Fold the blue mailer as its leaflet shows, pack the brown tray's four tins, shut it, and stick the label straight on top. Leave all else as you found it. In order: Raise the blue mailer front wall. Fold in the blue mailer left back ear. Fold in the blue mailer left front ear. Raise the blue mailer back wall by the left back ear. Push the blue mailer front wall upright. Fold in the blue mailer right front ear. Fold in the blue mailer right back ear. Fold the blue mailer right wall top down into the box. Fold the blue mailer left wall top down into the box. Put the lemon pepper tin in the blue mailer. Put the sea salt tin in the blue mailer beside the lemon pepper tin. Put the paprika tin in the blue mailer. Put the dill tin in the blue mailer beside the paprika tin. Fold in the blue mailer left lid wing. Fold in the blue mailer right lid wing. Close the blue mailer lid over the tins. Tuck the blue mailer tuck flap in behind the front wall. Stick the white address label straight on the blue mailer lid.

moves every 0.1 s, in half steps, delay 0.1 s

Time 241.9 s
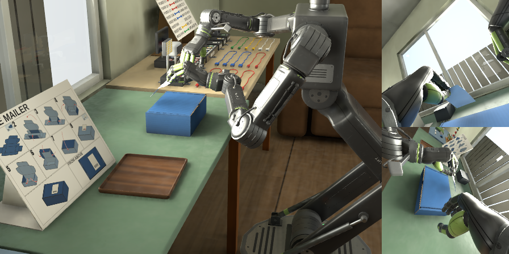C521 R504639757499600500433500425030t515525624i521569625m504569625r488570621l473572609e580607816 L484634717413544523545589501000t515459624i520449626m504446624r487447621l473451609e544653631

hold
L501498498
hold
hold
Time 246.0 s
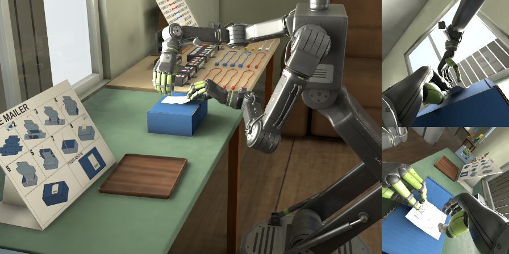C521 R479649725500600500475501403030t515525624i521569625m504569625r488570621l473572609e547611783 L499653721411540519542591503000t515460624i522450626m504446624r487447621l473451609e556660635

hold
hold
hold
R502508501 Lt503491497r500499501
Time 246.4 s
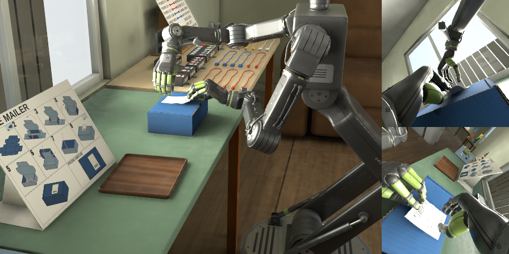C521 R479649725500600500475501403030t515525624i521569625m504569625r488570621l473572609e547611783 L499653721411540519542591503000t515460624i522450626m504446624r487447621l473451609e556660635

R501522503
R500532504
R499534506
R499534506 Lr500501500
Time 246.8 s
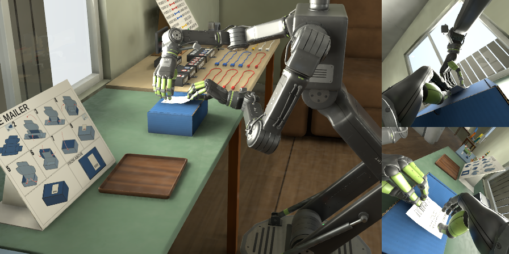C521 R479654725501600500475501403030t515525624i521569625m504569625r488570621l473572609e547613783 L499653721411541519542591503000t516460624i522450626m504446624r487446622l473451609e556660635

R498532504
R500534504 Lt503490496
R500528504t499502500i499500500 Lt503488496i499507498m500502499r500502499
R500524504t500508499i499497500m500499500 Lt503486495i498508497m500503499
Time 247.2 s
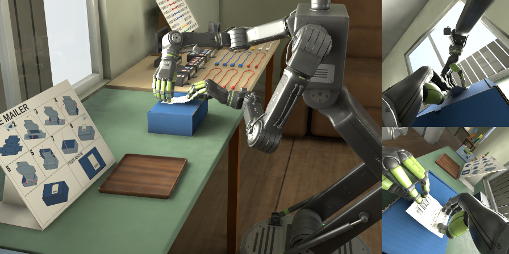C521 R478656726500600500475500403030t516524624i522569625m504569625r488570621l473572609e547615782 L499652721410540519542591503000t516460624i522450626m504446624r487447621l473451609e556660635

R500520504t500514497i499494499m500497500
R502518505t500517496i499492498m500497499
R502516505t500512497 Lm500504498
R503514508t499489502i500503501m500504501
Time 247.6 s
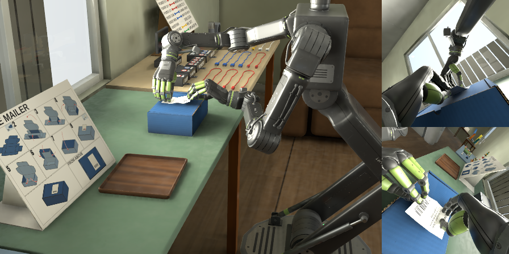C521 R478656725500600499475499403013t516538621i521566624m504566624r488570621l473572609e547615782 L499653721411540519542591503000t516459624i521449626m504446625r487449621l473451609e556660635

Rt499485503i500506502m500505502
Rt499485504i500507503m500505503
Rt499489502i500507502m500504502
Rt499490502i500507502m500504502 Lt503489496
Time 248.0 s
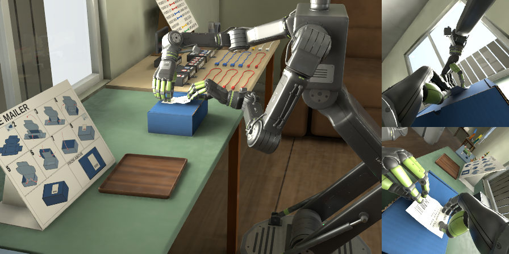C521 R478656726500600499475499403024t515528623i521566625m504568625r488570621l473572609e548615782 L499652721411540519542591503000t515459624i520449626m504446624r487449621l473451609e556660635

R501514503 Lt501495499i500504499m500501500
Rt499491502i500508501m499504502 Lt500501500i500499500m500499500
Lt500502500i500497500m500497500r500497500l500497500
Lt500504500i500495501m500495500r500495500l499495500
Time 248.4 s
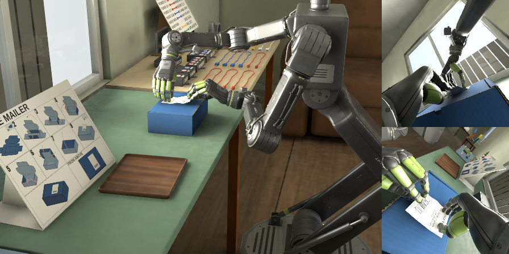C521 R478656726500600500475500403030t515524624i521570626m504569625r488570621l473572609e547615782 L499652721410540519542591503000t515461625i521450626m504446625r487449621l473450609e556660635

Lt500507500i500485501m500494501r500491501l499485501
Lt500508500i500484501l500488500
Ri501502501 Lt500507499r500495501l501494500
R503514504i501501501 Li500499499l501498499
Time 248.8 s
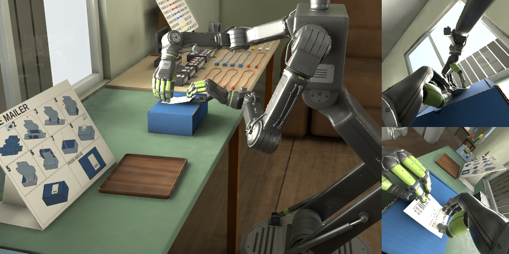C521 R478656726500600500475500403032t516523625i521572626m504569625r488570621l473572609e547615782 L499652721410540519542591503016t515469625i520437626m504440625r487440621l472437610e556660635

Rt498495500 Ll500499500
Rt498496500i500501500 Li501503499
Rt498497500i500500499m500503501 Lt501500500
Rt498499500
Ri500499500 Lt500499500
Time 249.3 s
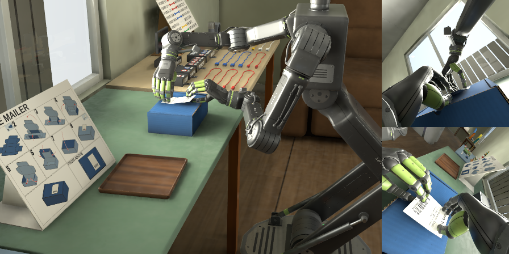C521 R478656726500600500475500403035t515521625i522572626m504570625r488570621l473572609e547615782 L499652721410540519542591503017t515471624i521438625m504439625r487439622l473436609e556660635

Rt498500500i499498500
Rt498501500 Lt500499501
Rm501502501 Lt501499501
Rt499502500i500498500 Lt501498501
L503498499
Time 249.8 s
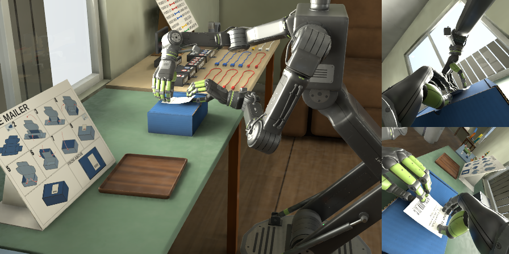C521 R478656726500600500474500403034t515521625i521570626m504570625r488570621l473572609e547615782 L499652721411540519542591503016t515470624i521438625m504439625r487439622l473436609e556660635

Rt498503500 L508498497t501499500
Rm500501501 L511496496
L515496496t500499499
Rt498504499i500499499m500500501 L518494495
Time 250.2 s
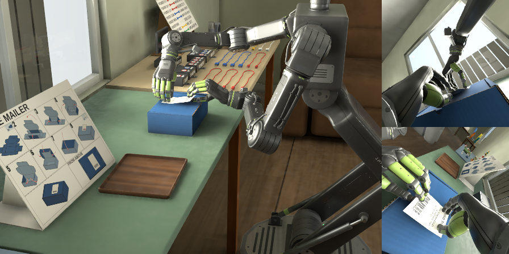C521 R478656726500600500474500403033t515522625i521569626m504571625r488570621l473572609e547614782 L500652720410540519542591503015t516469625i521438625m504439625r487439622l473436609e556661635

L521494497
Rt498504499 L522494495t499499500
Ri500501500 L523494493
Ri500501501m499500501 L524494491
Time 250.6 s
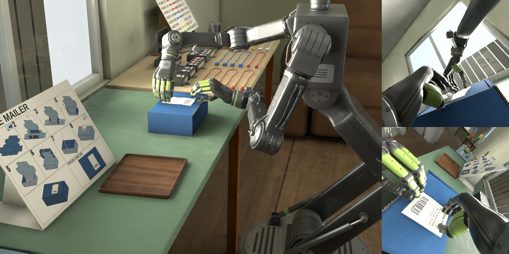C521 R478656726499600500475500403030t514524624i521568625m504570625r488570621l473572609e547615782 L504652720411540519542591503014t516468624i521438625m504439625r487439622l473436609e558661634

L525494490e505502494
Rm499499501 L509488462496514498500e486486440
Rt500503500 L487482421489532495500e466454362
Rt501502500m500499501 L472480391485544490500e474422313
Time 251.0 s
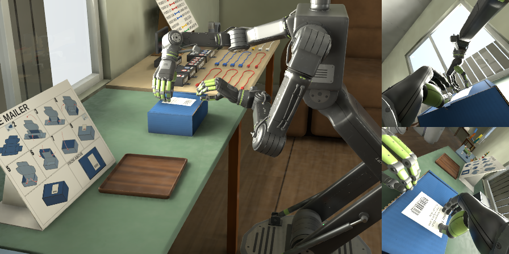C521 R478656726499600500475499403030t514525624i521569626m504570625r488570621l473572609e547615782 L508650716412541522542591501014t515468624i521438625m504439625r487439622l473436609e559661628

L469478383483550490500e501398303
Rm500499501 L466476389484546488500e508374324
Rt501503500 L459476394483538485500
Ri500501500 L448476400482530482500
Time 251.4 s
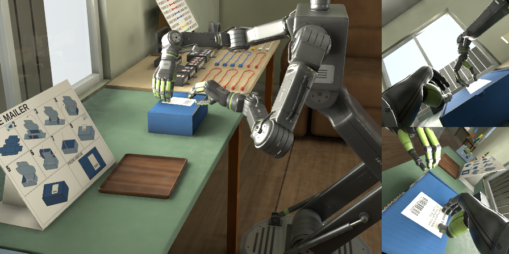C521 R478656726500600500475500403030t514524624i521569626m504569625r488570621l473572609e547615783 L503646693426552544545586475014t515468624i521438625m504439625r487439622l473436609e556640589

Rt502503500 L441480405481524480500
L436482406482520478500
L434482406482518478500
Rt502502499 L451484430485512484500
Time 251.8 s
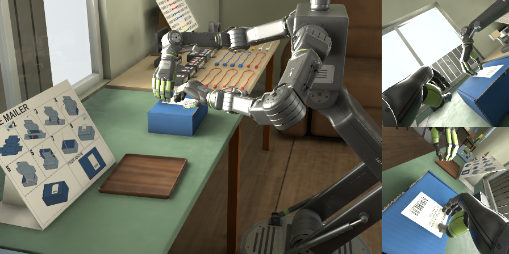C521 R478656726500600500475500403030t514524625i521569626m504569626r488570621l473572609e547615783 L491643672444567549550574455014t515468624i521438625m504439625r487439622l473436609e559610570

L480490468
Rt502502499m500501500
R504514506 L501500503500500500500
Rt499498501m500502501
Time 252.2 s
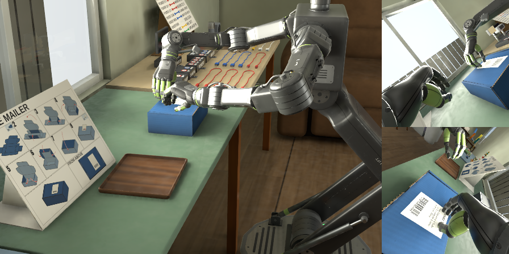C521 R478656725499600500475499403027t516526624i521569625m504568625r488570621l473572609e547615783 L485641663452574547552567448014t515468624i521438625m504439625r487439622l473436609e561601567

hold
R505514504503500499500t499497501
Rm500502501
Rt499496501 L500498504
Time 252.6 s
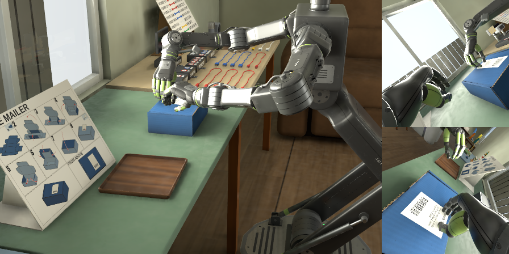C521 R478656726499600500475499403027t516527624i521569625m504569625r488570621l473572609e548615783 L485641663452574547552567448014t515468624i521438625m504439625r487439622l473436609e561601567

Rt498495501 L499498506
hold
Rt498494501
Rm500503501
